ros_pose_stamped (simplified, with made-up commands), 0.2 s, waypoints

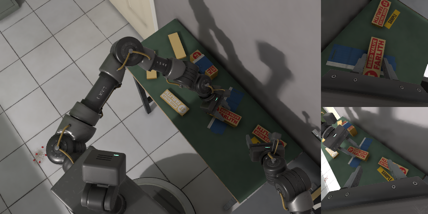R 560 -190 139, 52 52 -68, 70 -72 -2, 72. L 591 -16 44, 10 -58 -81, -99 -17 0, 44. Base. Camera 123 -219 1400, 22 29 -93, 65 -76 -9
right_pose: {position: {x: 0.5600, y: -0.1901, z: 0.1391}, orientation: {x: -0.851, y: -0.341, z: -0.367, w: 0.158}}
right_gripper: {position: 0.0723}
left_pose: {position: {x: 0.5907, y: -0.0162, z: 0.0439}, orientation: {x: 0.727, y: -0.614, z: 0.237, w: 0.199}}
left_gripper: {position: 0.0443}
base: {forward: 0.0000, left: 0.0000, turn_left: 0.000}

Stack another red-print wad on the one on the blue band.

right_pose: {position: {x: 0.5607, y: -0.1899, z: 0.1399}, orientation: {x: -0.849, y: -0.346, z: -0.366, w: 0.160}}
left_pose: {position: {x: 0.5897, y: -0.0119, z: 0.0299}, orientation: {x: 0.726, y: -0.614, z: 0.238, w: 0.199}}
left_gripper: {position: 0.0385}
base: {forward: 0.0001, left: 0.0000, turn_left: 0.000}
